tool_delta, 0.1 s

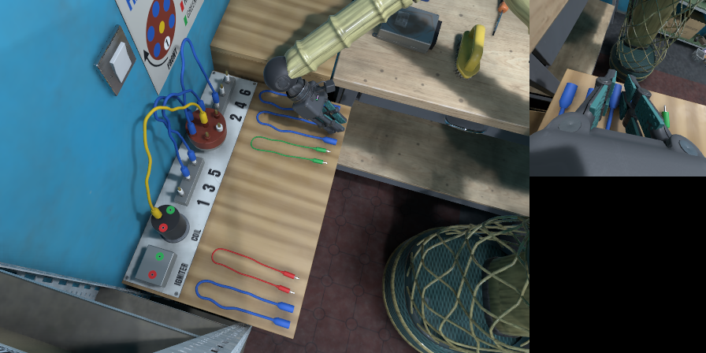R 215 909 511, 70 67 -22, -30 0 -95, 17. Camera 953, 2 93 36, 100 -2 0

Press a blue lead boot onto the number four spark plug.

R510501467503482496483
